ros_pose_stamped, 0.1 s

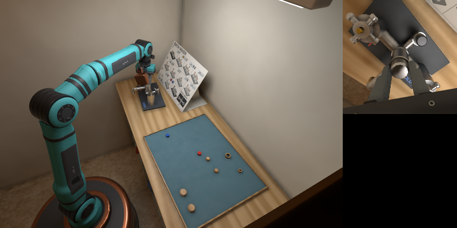R 736 239 130, 0 0 -100, 57 -82 0, 31. Camera 214 -563 825, 46 51 -73, 74 -67 0
pose: {position: {x: 0.7364, y: 0.2388, z: 0.1297}, orientation: {x: -0.954, y: -0.301, z: -0.002, w: 0.000}}
gripper: {position: 0.0306}

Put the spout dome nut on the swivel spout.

pose: {position: {x: 0.7365, y: 0.2390, z: 0.1289}, orientation: {x: -0.954, y: -0.301, z: -0.001, w: 0.001}}
gripper: {position: 0.0426}
